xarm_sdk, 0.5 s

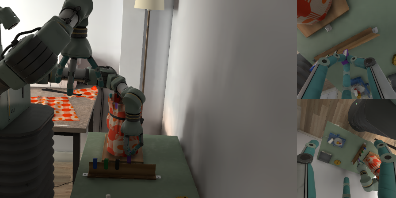R 357 -140 477, 0 0 -100, 0 100 0, 142, tips 0 -82 147, 71 41 147, -71 41 147. L 531 125 121, 0 0 -100, 99 11 0, 6, tips 0 9 144, 10 -5 145, -11 -6 145. Base. Camera 581 -1113 751, 1 95 -30, 100 2 8
right.set_servo_cartesian([356.6, -140.1, 477.2, 180.0, -0.2, 180.0])
right.set_gripper_position(850)
right.move_thumb(0.0, -81.8, 146.7)
right.move_index(70.7, 40.8, 146.7)
right.move_middle(-70.7, 40.8, 146.7)
left.set_servo_cartesian([531.4, 125.4, 121.2, -179.8, 0.2, 96.2])
left.set_gripper_position(37)
left.move_thumb(0.0, 9.2, 144.4)
left.move_index(10.3, -5.1, 145.3)
left.move_middle(-11.2, -5.8, 145.3)
base.move(0.0, 0.0, 0.0)

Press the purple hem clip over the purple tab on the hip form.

right.set_servo_cartesian([356.4, -140.1, 477.3, 180.0, -0.2, 180.0])
left.set_servo_cartesian([528.4, 131.4, 245.2, -179.8, -0.3, 132.6])
left.set_gripper_position(118)
left.move_thumb(0.0, -10.7, 131.3)
left.move_index(-19.0, 9.9, 121.9)
left.move_middle(18.7, 9.2, 121.8)
base.move(0.0, 0.1, 0.0)
